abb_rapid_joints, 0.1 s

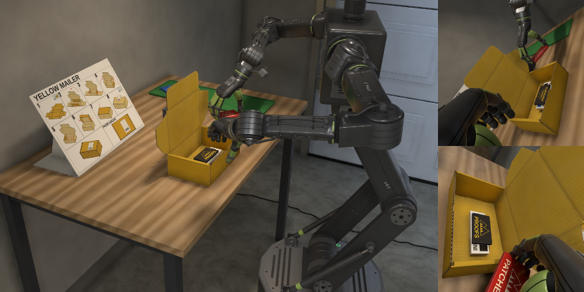R joints 74 35 -92 121 43 -64 57, 408 -15 929, -1 0 -100, 79 62 -1, 79, tips 15 1 124, 21 96 126, 4 96 125, -12 96 122, -27 92 108. L joints 111 106 -118 110 136 -55 -83, 353 381 1007, 29 -24 -93, -39 86 -34, 60, tips 15 -9 125, 21 -84 125, 4 -84 125, -13 -85 122, -27 -87 109. Torso joints 465. Base. Camera 172 1537 1655, 15 -86 -48, -98 -18 1
T_ROB_R: MoveAbsJ [73.9,34.6,-92.4,121.0,42.8,-64.3,56.7], vmax, fine, tool0;
T_ROB_R: g_MoveTo 79.3;
T_ROB_R: Set_thumb [15.3,1.3,124.4];
T_ROB_R: Set_index [21.2,95.7,125.6];
T_ROB_R: Set_middle [4.0,95.6,124.7];
T_ROB_R: Set_ring [-12.5,95.6,121.8];
T_ROB_R: Set_little [-27.5,92.4,108.1];
T_ROB_L: MoveAbsJ [111.1,106.2,-118.4,109.5,135.5,-54.8,-82.6], vmax, fine, tool0;
T_ROB_L: g_MoveTo 59.7;
T_ROB_L: Set_thumb [14.8,-9.4,124.5];
T_ROB_L: Set_index [21.3,-84.1,125.0];
T_ROB_L: Set_middle [3.6,-84.1,125.1];
T_ROB_L: Set_ring [-12.6,-84.6,121.7];
T_ROB_L: Set_little [-27.3,-86.6,109.4];
Set_torso [464.7];
Set_base [0.0,0.0,0.0];

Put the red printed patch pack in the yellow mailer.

T_ROB_R: MoveAbsJ [75.7,29.7,-93.3,114.3,48.2,-57.7,47.0], vmax, fine, tool0;
T_ROB_R: g_MoveTo 64.5;
T_ROB_R: Set_thumb [15.2,19.2,124.3];
T_ROB_R: Set_index [21.0,87.6,126.6];
T_ROB_R: Set_middle [4.5,88.3,124.8];
T_ROB_R: Set_ring [-12.5,93.3,122.0];
T_ROB_R: Set_little [-27.5,92.4,108.3];
T_ROB_L: MoveAbsJ [111.1,106.2,-118.5,109.6,135.5,-54.8,-82.7], vmax, fine, tool0;
T_ROB_L: g_MoveTo 60.1;
T_ROB_L: Set_thumb [14.9,-9.5,124.6];
T_ROB_L: Set_index [21.5,-84.8,125.6];
T_ROB_L: Set_middle [3.6,-83.9,125.0];
T_ROB_L: Set_little [-27.4,-86.3,109.3];
Set_base [0.0,0.2,0.0];
